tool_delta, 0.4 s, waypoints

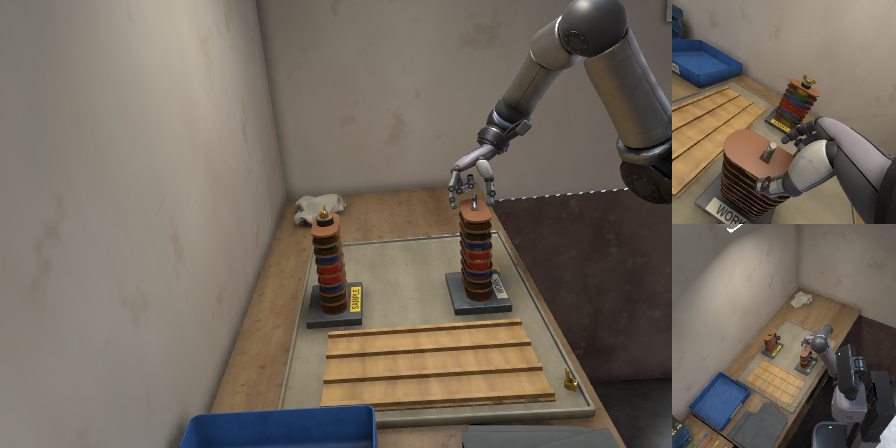R 218 411 1045, -3 91 -42, -100 -1 6, 38, tips 12 5 105, 12 73 106, 5 38 54, -8 36 48. Base. Camera 622, -4 38 92, 99 11 0

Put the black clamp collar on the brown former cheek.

R429564470499500501501t500499500i500501500m500499508r500499506 B500500500
